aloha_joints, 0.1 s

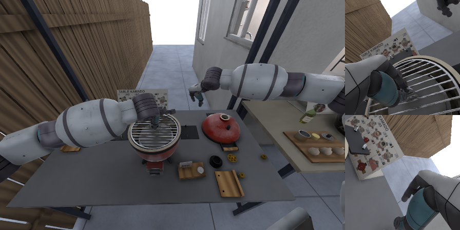R joints 110 71 -97 111 51 -60 38, 724 -416 286, 6 -27 -96, 99 15 2, 27, tips 21 25 153, 22 91 155, 9 54 93. L joints 95 25 -85 116 40 -89 80, 635 -99 259, 0 0 -100, -99 16 0, 0, tips 21 -53 152, 33 -64 154, 9 -65 153. Torso joints 498. Base. Head -21 41. Camera 183 -30 733, 70 -27 -66, -36 -93 0
[1.662, 0.434, -1.476, 2.024, 0.704, -1.547, 1.390, 0.00, 0.021, -0.053, 0.152, 0.033, -0.064, 0.154, 0.009, -0.065, 0.153, 1.915, 1.238, -1.689, 1.941, 0.889, -1.047, 0.672, 0.22, 0.021, 0.025, 0.153, 0.022, 0.091, 0.155, 0.009, 0.054, 0.093, 0.498, 0.000, 0.000, 0.000, -0.369, 0.721]

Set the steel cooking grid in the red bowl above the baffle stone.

[1.656, 0.434, -1.479, 2.023, 0.696, -1.543, 1.391, 0.00, 0.023, -0.065, 0.148, 0.031, -0.058, 0.151, 0.009, -0.059, 0.150, 1.914, 1.238, -1.689, 1.942, 0.889, -1.047, 0.672, 0.23, 0.021, 0.025, 0.153, 0.022, 0.091, 0.155, 0.009, 0.053, 0.092, 0.498, 0.000, 0.000, 0.000, -0.367, 0.721]
